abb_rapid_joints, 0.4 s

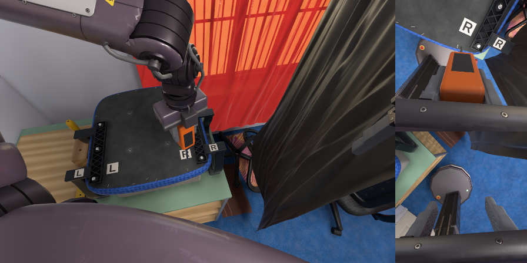R joints 5 141 35 131 -69 60 -12, 323 -222 606, 0 1 -100, -17 -99 -1, 69. L joints 133 38 -117 128 -70 26 46, 372 130 454, 0 0 -100, 76 -65 0, 42. Torso joints 925. Base. Head 17 55. Camera 125 17 845, 55 17 -82, 29 -96 0
T_ROB_R: MoveAbsJ [5.1,140.8,35.1,130.8,-68.6,60.0,-12.0], vmax, fine, tool0;
T_ROB_R: g_MoveTo 69.5;
T_ROB_L: MoveAbsJ [132.9,38.5,-117.0,128.4,-70.3,26.1,45.9], vmax, fine, tool0;
T_ROB_L: g_MoveTo 41.8;
Set_torso [925.4];
Set_base [0.0,0.0,0.0];
Set_head [16.9,55.0];

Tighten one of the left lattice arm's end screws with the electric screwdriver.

T_ROB_R: MoveAbsJ [5.1,141.1,36.4,131.2,-68.2,60.5,-10.5], vmax, fine, tool0;
T_ROB_L: MoveAbsJ [133.4,39.8,-117.3,129.3,-70.5,26.0,44.9], vmax, fine, tool0;
T_ROB_L: g_MoveTo 32.0;
Set_base [-27.7,60.4,2.7];
